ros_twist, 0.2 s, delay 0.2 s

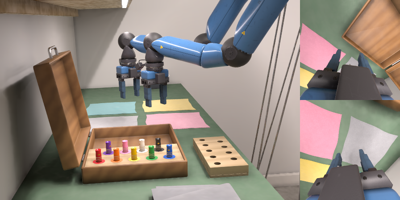R 584 -267 135, 0 0 -100, 87 50 0, 57. L 483 -93 136, 0 0 -100, 87 50 0, 56. Base. Camera 549 1253 449, -3 -97 -22, -100 4 -4

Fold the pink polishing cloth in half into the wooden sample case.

right_twist: {linear: {x: 0.000, y: 0.000, z: 0.000}, angular: {x: 0.00, y: 0.00, z: 0.00}}
right_gripper: {position: 0.057}
left_twist: {linear: {x: 0.000, y: 0.000, z: 0.000}, angular: {x: 0.00, y: 0.00, z: 0.00}}
left_gripper: {position: 0.056}
cmd_vel: {linear: {x: -0.014, y: 0.110}, angular: {z: -0.49}}
